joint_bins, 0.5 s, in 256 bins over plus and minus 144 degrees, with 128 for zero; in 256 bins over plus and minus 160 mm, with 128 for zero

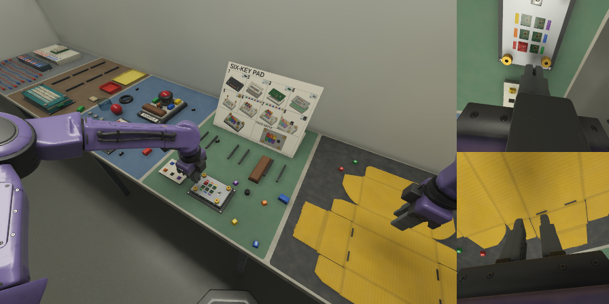R joints 139 113 54 128 30 139 97, 333 -440 153, 0 0 -100, -77 64 0, 24. L joints 111 29 53 98 -53 -74 -41, 507 127 66, 0 0 -100, -86 50 0, 3. Torso joints 744. Base. Camera 128 1 637, 66 2 -75, 2 -100 0

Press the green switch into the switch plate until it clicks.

128 128 128 128 128 128 128 65 128 126 128 128 128 129 130 0 128 128 128 128
